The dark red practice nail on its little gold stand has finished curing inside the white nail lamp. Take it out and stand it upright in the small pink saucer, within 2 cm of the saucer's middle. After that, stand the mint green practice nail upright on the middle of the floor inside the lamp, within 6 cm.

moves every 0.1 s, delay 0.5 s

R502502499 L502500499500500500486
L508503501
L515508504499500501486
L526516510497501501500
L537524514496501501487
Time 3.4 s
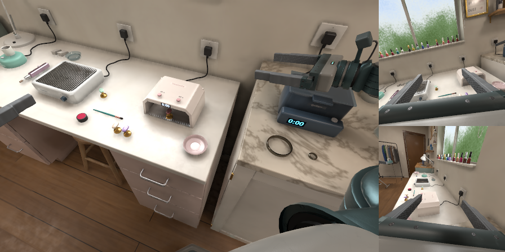C550 R558580379424525560563505578128e663541273 L397572339538511592592506462128e353603204

L546531518495501501500
L552536520494501502486
L555537521494502502500
L556538521493502502486
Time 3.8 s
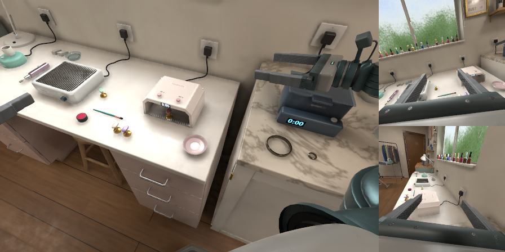C550 R558580379424525560563505578128e663541273 L400574340538512592592506461100e355606207

L556538521493502502500
L556538521493502502500
L555538521494502502500e533524533
L555538521494502502500e534522531
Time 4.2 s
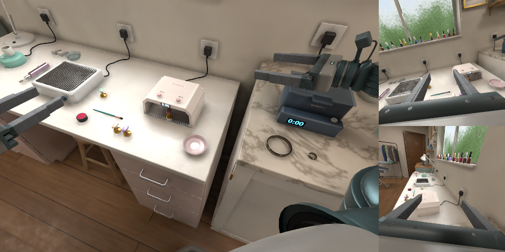C550 R558580379424526560563505578128e663541273 L415585346539518590591505460074e363618220

L555538521494501502500e536520530
L555538521493501502500
L555538521493501502500
L555538521493502502500
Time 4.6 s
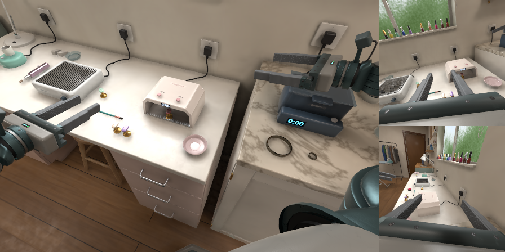C550 R558580379424526560563505578128e663541272 L433598354541526588590503457060e375628233

L554538521494502502500
L551538522495502502500
L545536524496501502500
L538534526497501501500
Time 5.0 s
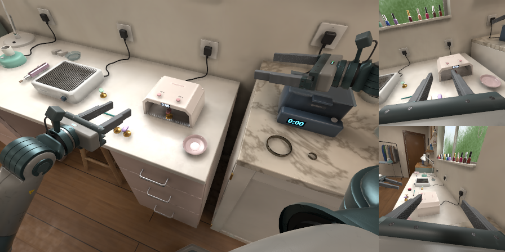C550 R558580379424526560563505578128e663540272 L449609361541532585590502456060e386634241

L528529525
L519523521
L511514514
hold
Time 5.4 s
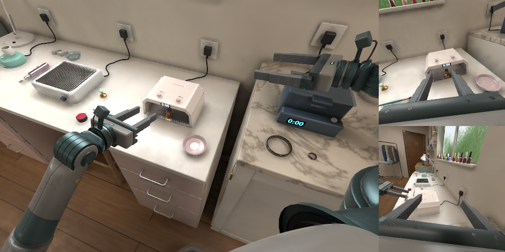C550 R557580379424526560563505578128e662540272 L468623369542539582589501454060e404641252

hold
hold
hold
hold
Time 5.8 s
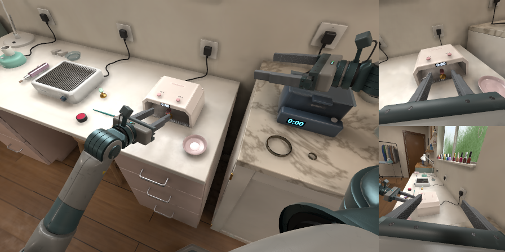C550 R557580379424526560563505578128e662540272 L475632377543540581588500453060e411642256

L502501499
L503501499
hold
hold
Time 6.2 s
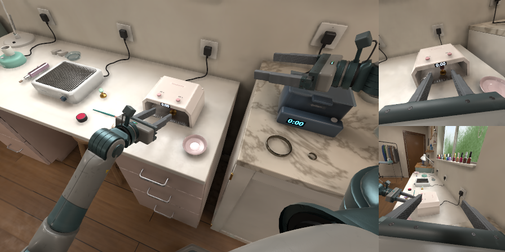C550 R557580379424525560563505578128e662540272 L476632378543540581588500453060e412642256

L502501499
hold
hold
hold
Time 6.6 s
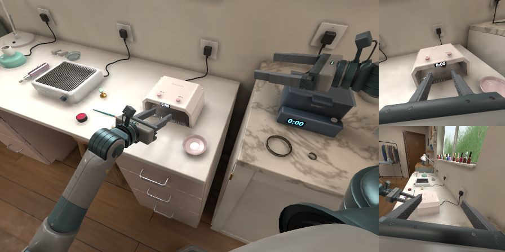C550 R557580379424525560563505578128e662540272 L476632378543540581588500453060e412643256

L505502502502499499500
L509503506504497498500
L514506512507495497500
L517506515510494496500
L519507517511494496500
L518507516512494495500e549517485
L515506513510495496500e551516486
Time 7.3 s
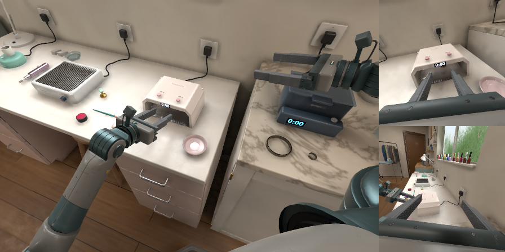C550 R557580379424526560563505578128e662540272 L477633378543539582589500454060e414644255

L512506509507496497500e545512487
L507503505504497499500
hold
hold
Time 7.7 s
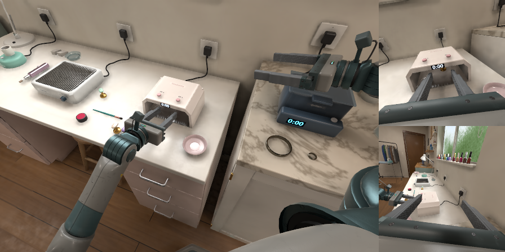C550 R557580379424526560563505578128e662540272 L482634383539528588591501459060e427649252

hold
hold
L504502508e503497508
L508503517e511495514
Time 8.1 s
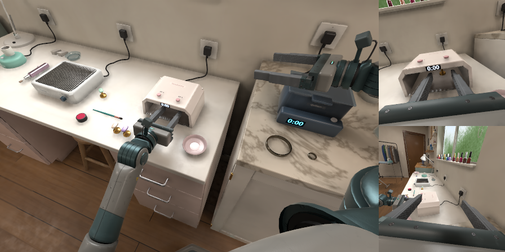C550 R557580379424525560563505578128e662540272 L485636386536520591593500463060e440652248

L513504529501500499500e514491524
L516505536e509486532
L516506539e500483537
L515507536e497481536
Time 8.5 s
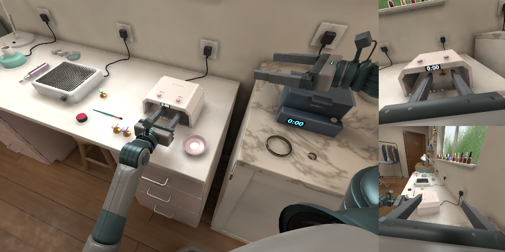C550 R557580379424526560563505578128e662540272 L485636387535520591593500464060e440652248

L513506529e495483531
L510505521e493486524
L507503512
hold
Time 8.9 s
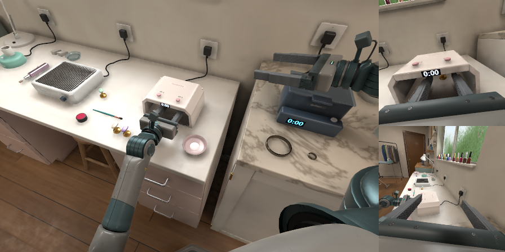C550 R557580379424526560563505578128e662540272 L489638398536518592593500464060e446649257

hold
L502500499500500500460
L502501499500500500460
L502501499500500500460
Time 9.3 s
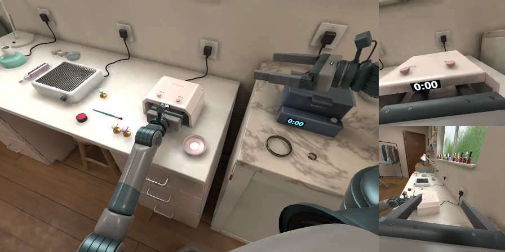C550 R557580379424526560563505578128e662540272 L493639407536518592593500464060e447645264

L501501499500500501483
hold
hold
L501501499500500500500
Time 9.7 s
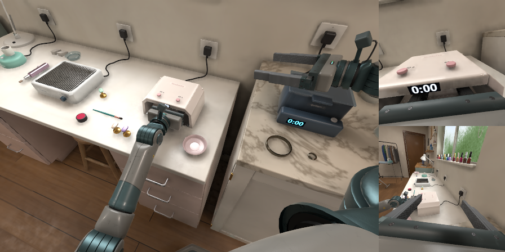C550 R557580379424526560563505578128e662540272 L493639407536518592593500464030e447644265

hold
hold
L499497491
L495493481
L489491467e488513476
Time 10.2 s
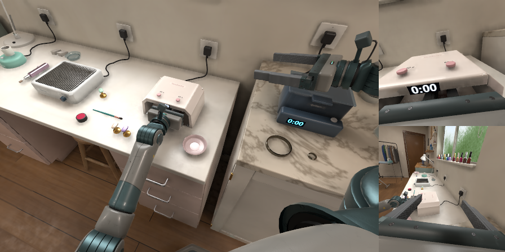C550 R557580379424525560563505578128e662540272 L493639407535518592593500464018e447644265

L485491456e490517466
L482492449e489519459
L482491445e494519455
L482488443500501500500e490517456
L486486443500503500500e482514459
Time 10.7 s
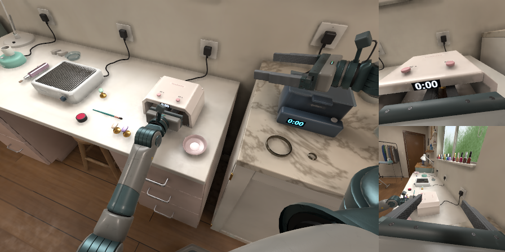C550 R557580379424525560563505578128e662540272 L491637402535519592593500464018e446647260

L501487447500509500500
L519490452501516500500
L532494461501520500500
L537497468500521500500
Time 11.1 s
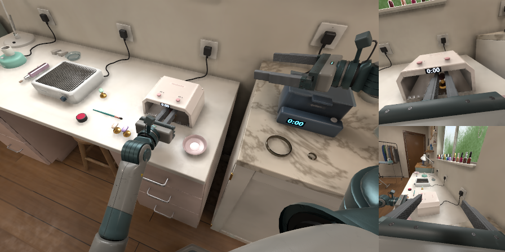C550 R557580379424525560563505578128e662540272 L484634385535519592593500464018e446654245

L532498477500518500500
L524499483500514500500
L514500490
L508500495
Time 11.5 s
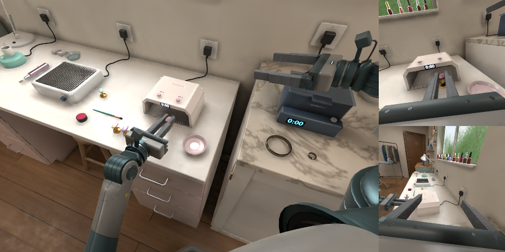C550 R557580379424525560563505578128e662540273 L487630368547519586588500452018e436656237

hold
L503500500500501500500
hold
hold
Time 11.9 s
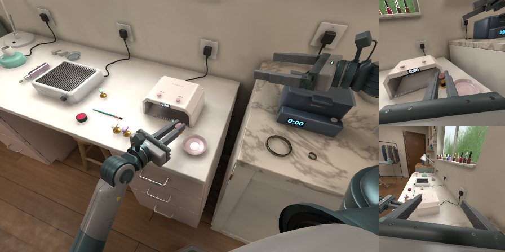C550 R557580379424526560563505578128e662540273 L495630362561519577578500438018e427654238

hold
L509502494
L517503488
L529505480
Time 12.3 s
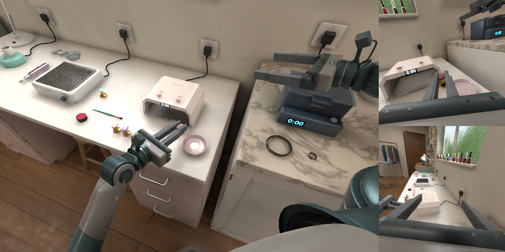C550 R557580379424525560563505578128e662540273 L496630362562518576577500437018e426653239

L535508477
L532515479
L523523485
L513524492
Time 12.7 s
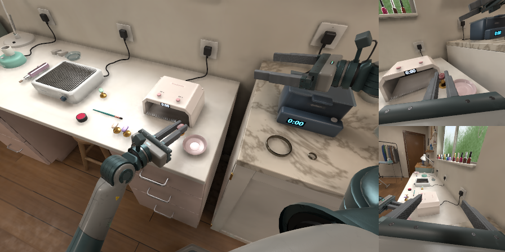C550 R557580379424526560563505578128e662540272 L498630360563518576577500436018e428654238

L506520496
L502513498
hold
hold
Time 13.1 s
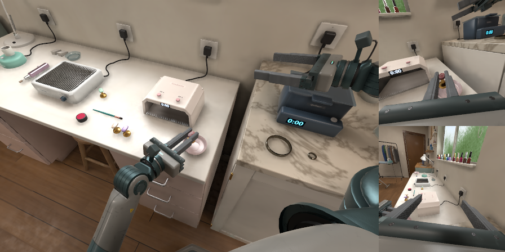C550 R557580379424525560563505578128e662540273 L507634354562518576577500437018e436657231

hold
L502502500500500501520
hold
hold
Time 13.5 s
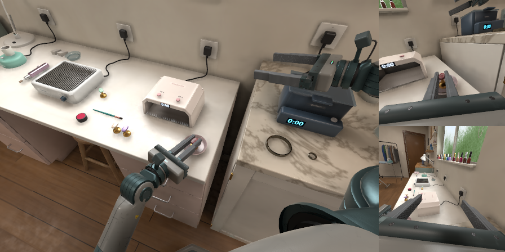C550 R557580379424526560563505578128e662540273 L508639353563518576577500436018e436658229

hold
L499496497
L496488493
L489478490499499500500e485497502
L480468488e482497504
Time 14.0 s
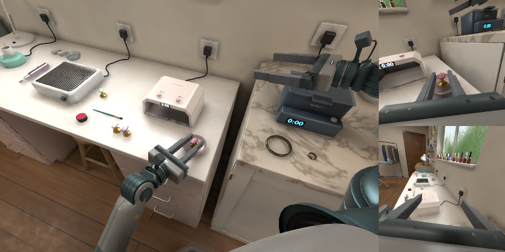C550 R557580379424526560563505578128e662540273 L508639353562518576577500437038e437657229

L467469497499496500522e477495508
L454479511498493501500
L444491525497491502500
L440498533496489502500
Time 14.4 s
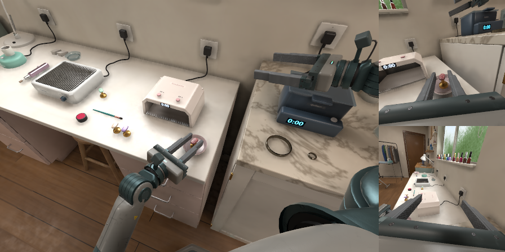C550 R557580379424525560563505578128e662540273 L507636351562519576577500437038e436658228

L438501536496489502500
L438502535496488502500
L437502535496488502500
L437501535496488502500
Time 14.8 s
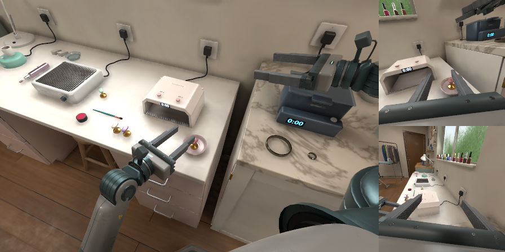C550 R557580379424525560563505578128e662540273 L493628354557521579581499442060e430656231

L437502535496488502500
L437501535496488502500
L437502534496488502500
L437501534496489502500
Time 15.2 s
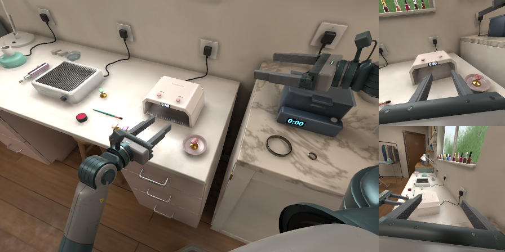C550 R557580379424526560563505578128e662540273 L471628366546526585588498453060e424653237

L437501534497489502500
L437500535497488502500
L437501534496488502500
L437501534496488502500
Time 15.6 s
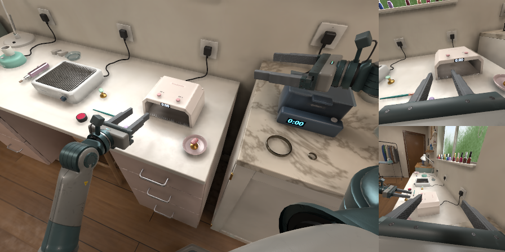C550 R557580379424526560563505578128e662540272 L450629378534531589594498465060e418650244

L438502534496488502500
L440503535496489502500
L448508536497490502500
L461514538497492502500
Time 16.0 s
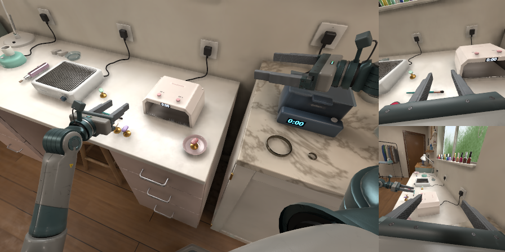C550 R557580379424526560563505578128e663540272 L428629390522535591597499477060e412644252

L477518535
L490518529499497501500
L499514519
hold
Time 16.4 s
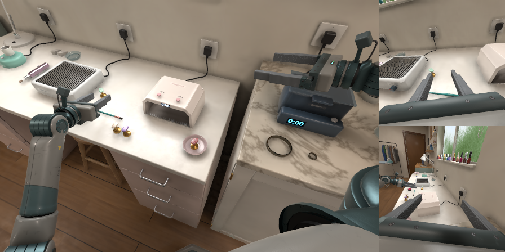C550 R558580379424526560563505578128e663540272 L407630402510539591599500490060e407637262

hold
hold
hold
hold
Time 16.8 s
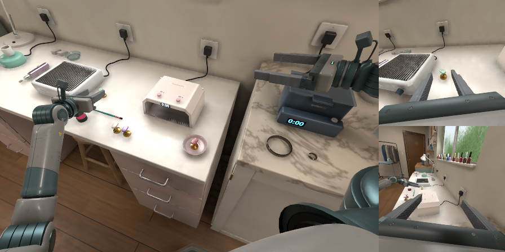C550 R558580379424526560563505578128e663540272 L401635412506541591600500494060e407633268

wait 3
L504503507
L505507514
L506510523
L505512526
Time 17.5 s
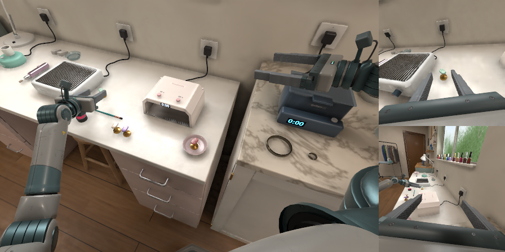C550 R558580379424525560563505578128e663540272 L401636413505541591600501495060e409632270

L504511524500500500500
L503508518
L502505510
hold
hold
